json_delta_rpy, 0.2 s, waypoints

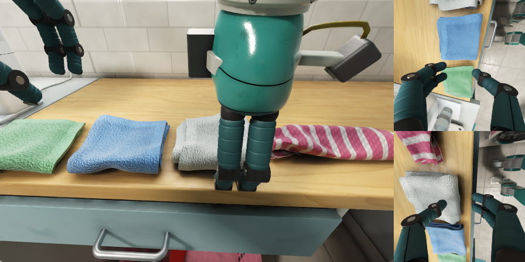R 356 -40 928, 21 0 -98, -98 4 -21, 47, tips 0 -33 146, 12 32 147, -12 32 147. L 391 170 1014, 21 0 -98, -98 0 -21, 47, tips 0 33 145, 12 -32 147, -12 -31 147. Base. Head 0 33. Camera 197 0 1063, 84 0 -54, 0 -100 0

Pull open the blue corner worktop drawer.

{"right": {"position": {"x": -2.2, "y": 0.0, "z": 15.0}, "rotation": {"roll": 0.0, "pitch": 1.0, "yaw": 0.0}, "grip": 0.38, "thumb": {"thumb_x": 0.0, "thumb_y": -0.1, "thumb_z": 0.0}, "index": {"index_x": 0.0, "index_y": 0.0, "index_z": 0.1}, "middle": {"middle_x": 0.0, "middle_y": 0.0, "middle_z": -0.3}}, "left": {"position": {"x": 0.0, "y": 0.0, "z": -0.1}, "thumb": {"thumb_x": 0.0, "thumb_y": 0.3, "thumb_z": 0.5}, "index": {"index_x": 0.0, "index_y": -0.5, "index_z": -0.2}, "middle": {"middle_x": 0.0, "middle_y": -0.3, "middle_z": 0.0}}}
